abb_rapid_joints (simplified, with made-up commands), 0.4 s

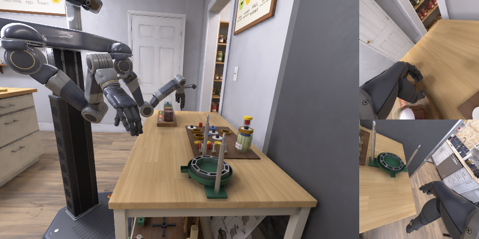R joints -62 47 50 112 -41 -98 -13, 475 -77 209, 0 0 -100, 100 0 0, 96, tips 15 -12 123, 21 106 124, 4 106 125, -13 107 122, -28 104 102. L joints 66 32 -8 94 -29 -104 48, 227 642 133, 0 0 -100, 48 -88 -1, 28, tips 15 -25 124, 24 -69 125, 6 -68 125, -10 -40 66, -21 -39 59. Torso joints 593. Base. Camera 927 -436 406, -53 80 -28, 82 56 5
T_ROB_R: MoveAbsJ [-62.1,47.4,50.2,111.8,-40.7,-97.8,-12.8], v10, fine, tool0;
T_ROB_R: g_MoveTo 96.0;
T_ROB_R: Set_thumb [14.9,-12.0,123.1];
T_ROB_R: Set_index [21.1,105.6,124.2];
T_ROB_R: Set_middle [3.9,106.3,125.3];
T_ROB_R: Set_ring [-12.5,106.7,121.6];
T_ROB_R: Set_little [-28.2,104.4,102.2];
T_ROB_L: MoveAbsJ [65.6,32.0,-7.5,94.2,-28.6,-103.6,47.6], v10, fine, tool0;
T_ROB_L: g_MoveTo 28.2;
T_ROB_L: Set_thumb [14.9,-25.3,124.4];
T_ROB_L: Set_index [23.9,-68.7,125.0];
T_ROB_L: Set_middle [6.3,-68.2,125.1];
T_ROB_L: Set_ring [-9.9,-40.4,65.7];
T_ROB_L: Set_little [-21.5,-39.3,59.2];
Set_torso [592.9];
Set_base [0.0,0.0,0.0];

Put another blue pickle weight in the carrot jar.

T_ROB_R: MoveAbsJ [-62.1,47.5,50.1,111.9,-40.8,-97.9,-12.9], v10, fine, tool0;
T_ROB_L: MoveAbsJ [58.9,29.9,-13.2,93.6,-24.4,-100.3,48.4], v300, fine, tool0;
T_ROB_L: g_MoveTo 28.0;
T_ROB_L: Set_thumb [14.9,-25.0,124.4];
T_ROB_L: Set_index [23.9,-68.8,125.0];
T_ROB_L: Set_middle [6.4,-68.7,125.2];
T_ROB_L: Set_ring [-9.9,-40.4,65.8];
T_ROB_L: Set_little [-21.3,-39.4,59.2];
Set_base [-0.1,-0.1,0.0];
